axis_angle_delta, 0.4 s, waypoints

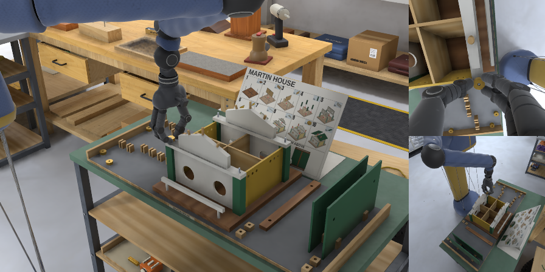R 617 -199 195, -1 0 -100, -99 11 1, 14, tips 0 -18 175, 15 18 177, -15 20 178. Base. Camera -241 -1312 968, 58 65 -49, 73 -68 -3

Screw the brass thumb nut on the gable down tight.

position: -0.2 -0.2 0.1; rotation: 0.00 -0.01 -1.00 40.4; gripper: 1.5; thumb: 0.0 -0.2 0.0; index: 0.0 0.1 0.0; middle: 0.0 0.1 0.0
base: 0.0 0.0 0.0
